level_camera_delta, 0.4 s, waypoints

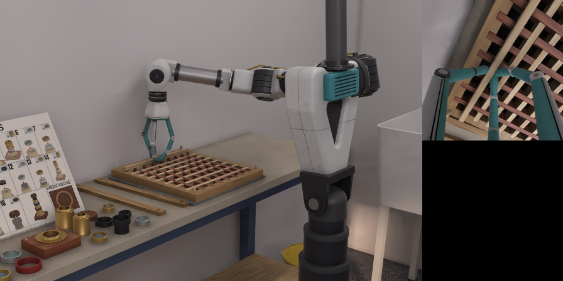R -179 643 2132, -4 100 5, 76 6 -65, 7, tips 0 -14 199, 5 6 197, -5 6 197. Base. Camera 689, 0 26 97, 100 0 0

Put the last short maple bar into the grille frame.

R500508500500500500493t500512496i493492496m507493497 B500500500
